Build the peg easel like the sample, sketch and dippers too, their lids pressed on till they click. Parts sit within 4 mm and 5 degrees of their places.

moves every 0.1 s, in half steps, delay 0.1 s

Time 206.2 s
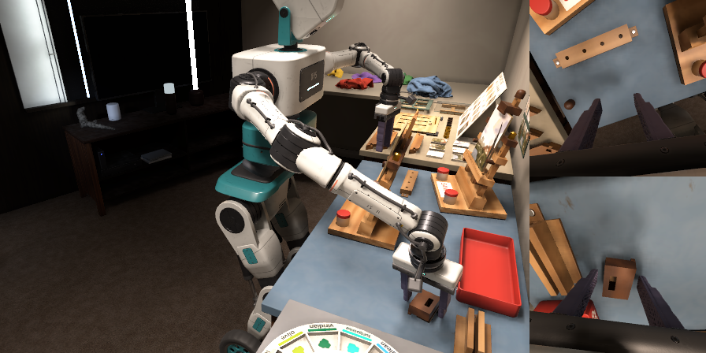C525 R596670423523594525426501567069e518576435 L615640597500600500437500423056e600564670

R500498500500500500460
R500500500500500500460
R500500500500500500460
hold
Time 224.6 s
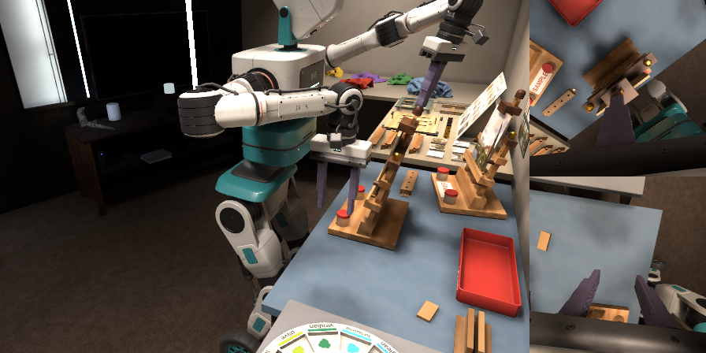C525 R545622453500600500411500546061e473556432 L610574513480597510417488445000e603531575

L495530503
L496532502
L496534502
hold
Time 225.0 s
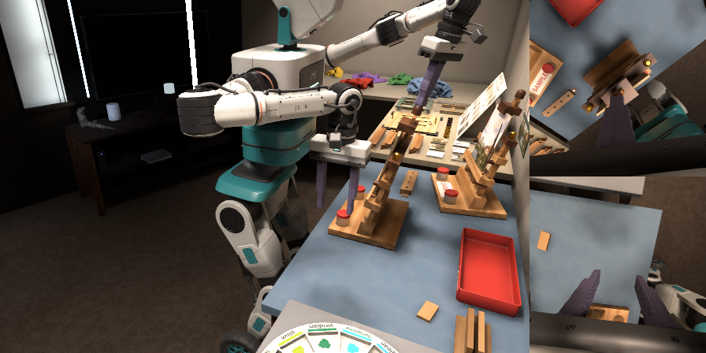C525 R545622453500600500411500546061e473556432 L610574513480598509417488445000e604531576

hold
L498518501503500501500
L502502499500500500500
L505482497
L509460500500498500540e472472485
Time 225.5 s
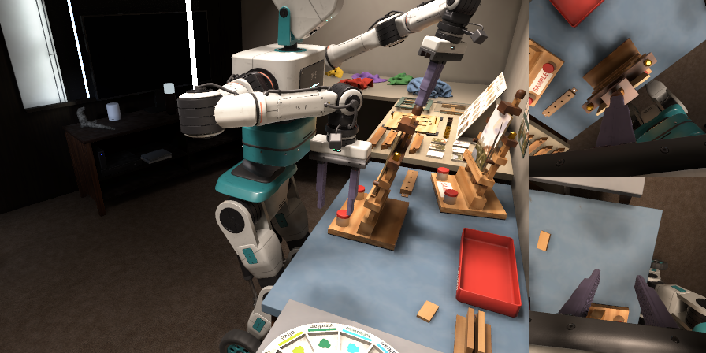C525 R545622453500600500411500546061e473556432 L610574513480598509417488445000e603531575

L512448514500500500540e465452497
L515446535500500500540e475448522
R500500500 L521452559500500500540e497454551
L525462577500500500540e515460573
